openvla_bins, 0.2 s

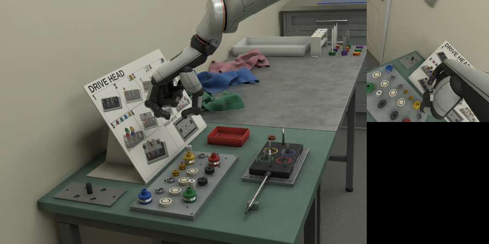R -17 -8 1290, 9 93 35, -98 3 19, 13, tips 24 42 154, 25 91 157, 9 62 105, -14 57 94, -30 56 85. Base. Camera 599, -9 -93 -35

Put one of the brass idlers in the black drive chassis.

129 141 133 128 128 128 25 128 128 128 128 128 128 128 128 128 128 128 128 128 128 128 128 128 128
